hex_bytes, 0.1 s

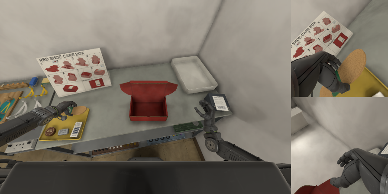R 291 498 281, -71 -22 67, 70 -22 68, 40, tips 12 13 105, 17 66 105, 3 66 105, -11 66 102, -23 67 92. L -475 626 318, 0 99 12, -3 12 -99, 51, tips 12 -7 104, 18 -70 106, 3 -69 105, -11 -65 102, -23 -66 92. Base. Head 0 56. Camera 713, 0 83 56, 100 0 0

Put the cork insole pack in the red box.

8008008008008008007FE8008008008008008008008008008008008008008008009197DC7D68368077F38E7800800800800800800800800800800800800800800800800800800800800
